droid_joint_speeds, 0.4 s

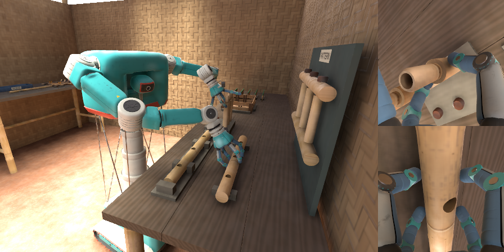R joints 64 14 -58 63 -147 63 -86, 637 -32 36, 57 12 -81, 70 -58 41, 61, tips 0 -38 123, 37 0 123, 0 37 123, -38 0 123. L joints 50 66 -47 136 -136 97 -4, 445 295 168, 58 16 -80, 27 -96 0, 25, tips 0 20 123, 96 0 108, 0 -19 123, -96 0 108. Torso joints 424. Base. Camera 878 -755 449, -51 79 -34, 84 55 2

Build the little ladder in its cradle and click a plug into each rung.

[0.00, 0.00, 0.00, 0.00, 0.00, 0.00, 0.00, 0.69, 0.000, 0.030, -0.005, -0.036, 0.000, -0.012, 0.000, -0.036, -0.012, 0.043, 0.000, -0.008, 0.07, 0.02, 0.06, 0.02, 0.12, 0.05, -0.01, 0.95, 0.000, -0.031, -0.019, -0.013, 0.000, 0.010, 0.000, 0.048, -0.031, 0.013, 0.000, 0.010, 0.000, 0.000, 0.000, 0.000]
